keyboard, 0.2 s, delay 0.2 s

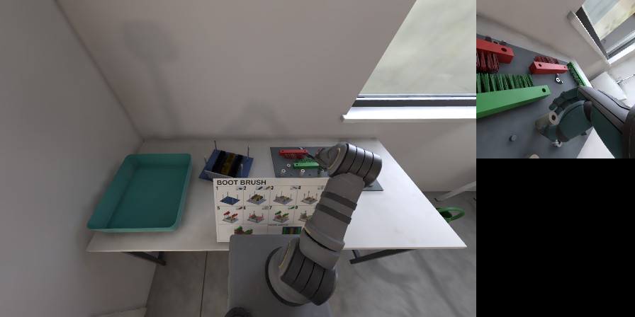R 453 700 502, 0 100 0, 86 0 50, 29, tips 12 19 105, 20 60 105, 6 61 105. Base. Head 0 50. Camera 749, 0 77 64, 100 0 0

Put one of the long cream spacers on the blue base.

> x9 thumb 0 6 1 index 0 -5 0 middle 0 -4 0
